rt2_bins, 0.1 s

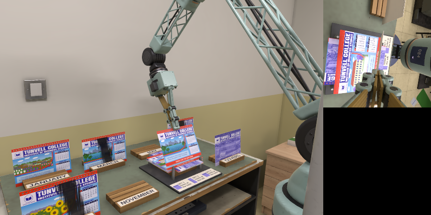R 597 50 217, -48 0 -88, -88 0 48, 0. Camera -147 731 498, 76 -62 -20, -63 -78 2

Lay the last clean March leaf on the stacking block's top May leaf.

0 128 127 127 128 128 128 255
